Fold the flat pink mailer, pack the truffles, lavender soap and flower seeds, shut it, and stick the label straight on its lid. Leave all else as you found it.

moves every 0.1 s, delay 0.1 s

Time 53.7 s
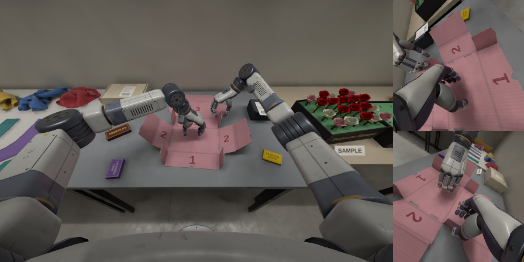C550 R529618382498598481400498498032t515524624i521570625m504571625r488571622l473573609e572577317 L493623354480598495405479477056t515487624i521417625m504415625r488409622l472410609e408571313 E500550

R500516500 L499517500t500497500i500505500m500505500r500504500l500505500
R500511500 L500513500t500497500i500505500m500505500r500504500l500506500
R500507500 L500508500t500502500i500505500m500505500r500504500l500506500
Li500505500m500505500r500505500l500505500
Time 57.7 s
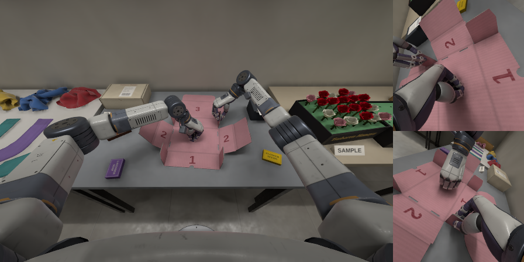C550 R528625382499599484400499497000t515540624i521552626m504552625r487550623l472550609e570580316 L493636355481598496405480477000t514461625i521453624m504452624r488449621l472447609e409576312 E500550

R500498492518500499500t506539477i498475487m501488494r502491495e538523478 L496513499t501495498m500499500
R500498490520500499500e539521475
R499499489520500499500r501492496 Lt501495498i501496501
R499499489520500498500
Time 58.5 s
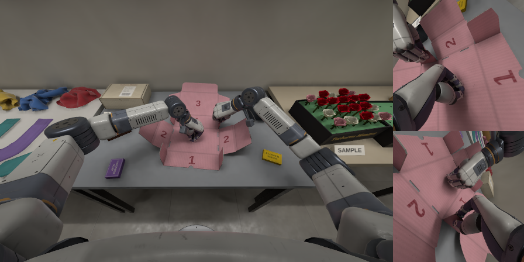C550 R528624375503592539400504498000t516540624i521552626m509551625r487549622l472549609e595595298 L493636355481598496405480477000t513462624i521454623m504452623r488449621l472447609e409577313 E500550

R498504487 Lt507459476i498516491m501508495
R498505487
R498508486 Lt509463478m501508496
R499511486 Lt508462478i498516491
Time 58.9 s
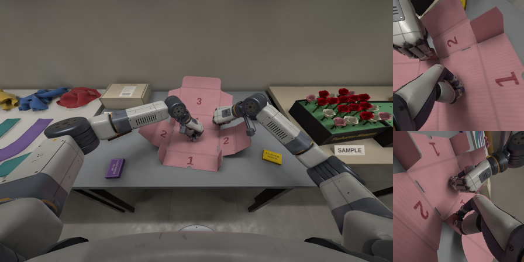C550 R528624370504589546400505498000t516539624i521552626m508550625r487547621l472549609e600598292 L493636355480598496405480477000t513458623i521456623m506452623r488449621l472447609e409577313 E500550

R499515486
R499518486
R499522487t507540476r502494497
R499524491 Lt509466479
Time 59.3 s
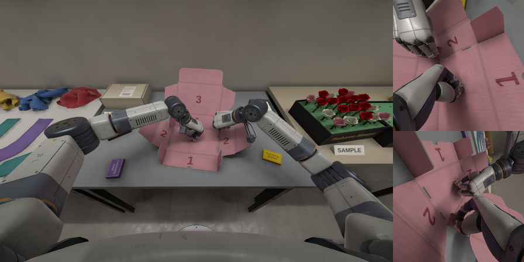C550 R527626364503588548400505498000t515539624i521552626m508550624r487547621l472549609e603600288 L493636355480598496405480477000t512454622i521456623m502452623r488450621l472447609e409577313 E500550

R500526496496500500500
R500526501495500500500
R502527504t505540476m497491495r501496498
R503527506
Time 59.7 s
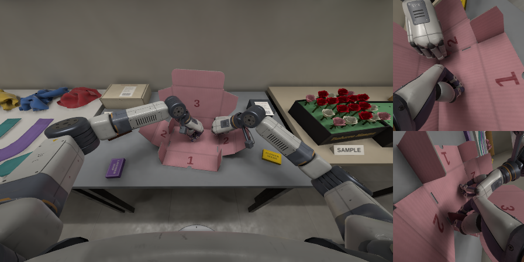C550 R526632362503589546400504497000t518540624i521552626m508550624r488546621l472549609e603602287 L493636355481598496405480477000t512454622i521456623m502452623r488450621l472447609e409577314 E500550

R504525507
R505525507
R505525507
hold
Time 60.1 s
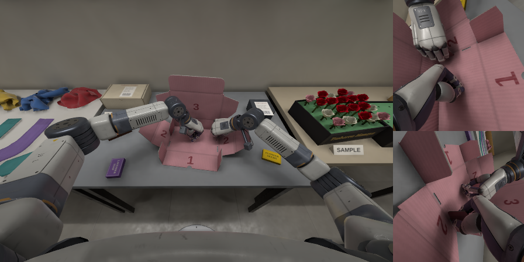C550 R525634362502589546400503497000t518541623i521553626m505550624r488546621l472549609e603603286 L493636356481598497405480477000t512454622i521455623m502452623r488450621l472447609e409577314 E500550

hold
R504524501497504498500t503536479i498476488m500491496 L496506500498502501500t508469481i498514492m503507497r500499501l500499500
R503523496497507498500t502532483i498478490m500493497r500498499 L495499499499503500500t506485492i499502498m502499499r500494501l499493501
R503523495496506499500t501529485i499480491 L492488497501505498500t504510501i501485502m500487502r499485501l499487501
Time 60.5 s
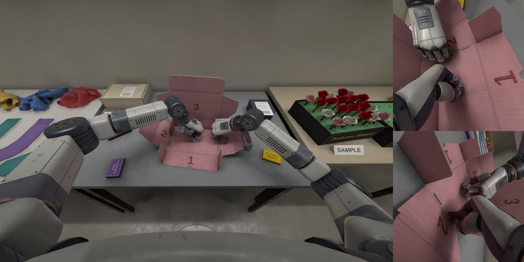C550 R526634362503589546400504499000t518541623i521553626m505550624r488546621l472549609e603603285 L492636355480598497405480478000t512453622i521455623m503451624r488449621l472447609e409577314 E500550

Rt502527487i498481492m500494497 L489475495504507495500t503523502i501477502m500484501r500486500l500485500
Rt502525488i498482492r501497499 L484464492508509492500t502523503r500491499e467486486
Rt503524490i499483493 L478462489510510490500i500487501m500489501r500492499l501492499e459486479
Rt502524490m500494497 L472464486513512490500t500506501i499496500m500495500
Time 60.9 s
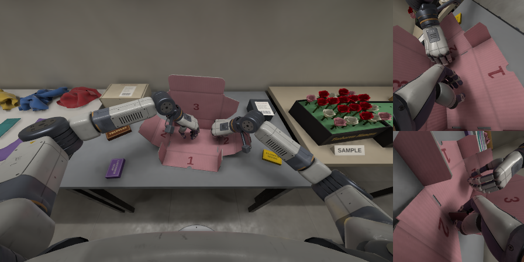C550 R526634360505589546400503505000t517540624i524553626m505551625r487548622l472549609e603604283 L487624351489599507401490488025t515473624i522432626m504434626r488435621l472431609e399573309 E500550

Rt502524490i497485494 L469471482515513492500
L465479477518514495500
R503519499497500498500 L463489474520514499500
Rt501524490 L465497475519513501500
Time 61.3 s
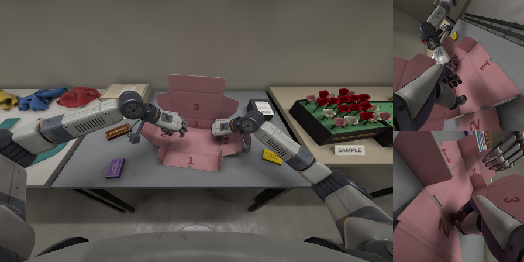C550 R526634360504589546400502505000t517539624i523551626m505550624r488547622l472549609e604604283 L473612343503594533400501507031t515477625i521430626m504430626r487429621l472427609e380569294 E500550

Ri497487494 L469503478516511502500
L477511484512508502500
L486518490508505501500
L494524497503503501500
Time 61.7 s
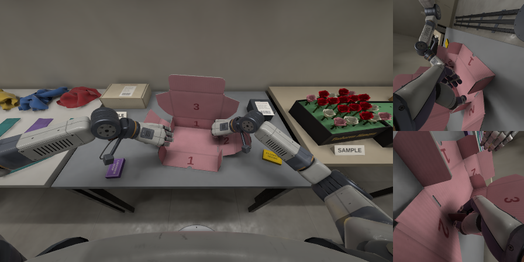C550 R525634360504589546400502505000t517538625i523551626m505549624r488547621l472549609e604604283 L461613334507584553402495521031t515477625i521430626m504430626r487429621l472427609e366566275 E500550

L499527500
L501524502
L501519502
L501510502
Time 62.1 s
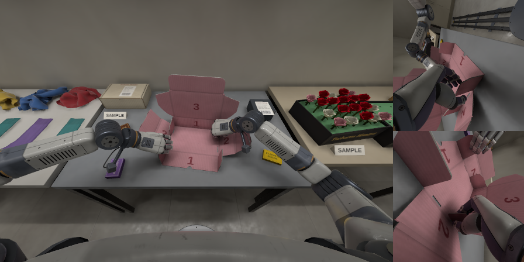C550 R525634360504589546400502505000t517538625i522551626m505549624r488547621l472549609e604604283 L460623333508584554403494523031t515477625i521430626m504430625r487429621l472427609e366569272 E500550

L501504502
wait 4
L501501503
L502501504
hold
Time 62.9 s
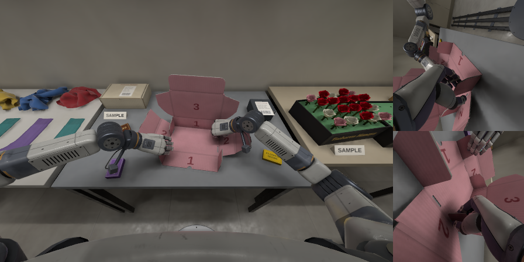C550 R525634360504589546400502505000t517538625i522551626m505549624r488547621l472549609e604604283 L460625333508584554403494523031t515477625i521430626m504430626r487429621l472427609e366570273 E500550

hold
hold
R505521496t502528487i497485493m500495498 L501502501t500494500i500506500m500505500r500504500l500505500
Rt504540477i496478488m500492495r501496498 L501503501
R505521496t505541476i496477488m500491495 Lt500494500i500506500m500506500r500504500l501505500
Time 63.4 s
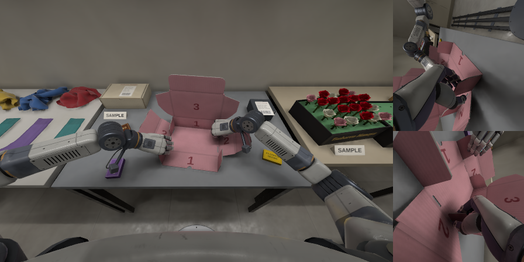C550 R526634360504589546400502505000t517538625i522551626m505549624r488547621l472549609e604604283 L460625334508584554403494522026t515474625i521433626m504433626r487431621l472430609e366570273 E500550

Rt505541476 Lt500495500i500506500m500506500r500504500l501505500
Ri497476488 L501501501t500495500i500506500m500506500r500504500l500505500
Lt500495500i500506500m500506500r500504500l500505500
Lt500495500i500506500m500506500r500504500l500505500
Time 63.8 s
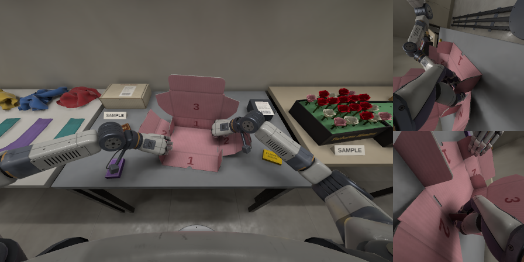C550 R526634360504589546400503504000t516539624i521551626m504549624r488547622l472549609e604604283 L460625334508584554403494523012t515468625i521441626m504440626r487436621l472436609e366570273 E500550

Lt500495500i500506500m500506500r500504500l500505500
Lt500495500i500507500m500506500r500504500l500505500
Lt500495499m500505499r500504500l500505500
Lt501492498i500506498m500502499r500510500l500509500
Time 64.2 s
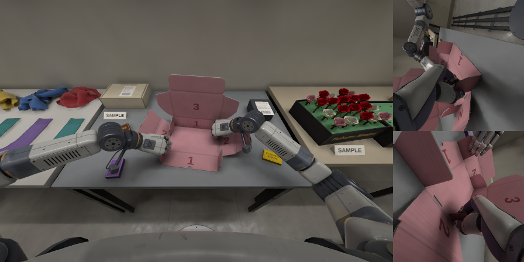C550 R526634360504589546400503504000t516539624i521551626m504549624r488547622l472549609e604604283 L460625334508584554403494523001t515463625i521446626m504447626r487441621l472442609e366570273 E500550

L500501503499499500500t503477490i499513494m500505497r500511500
L501500506493499501500t505464480i498521489m501508495e504496510
L502499509485500502500t505461476i497524487m501510494
L502498511480500503500t505462478i497526487m501511494r502506497
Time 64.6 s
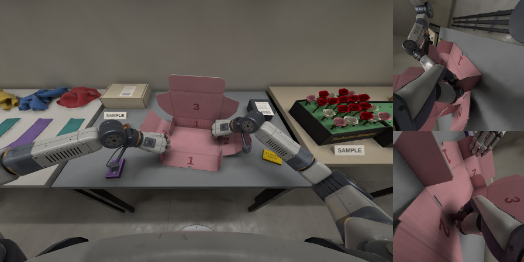C550 R526634360505589546400503504000t516539624i521551626m504550624r488547622l472549609e604604283 L460625334507586551403495522000t516460624i522447626m504448625r487451622l472450609e367570274 E500550

L502498513477500503500
L502498514478500503500i497527486m501512494l500501500
L503499514479500503500r500503499
L503500514480500503500
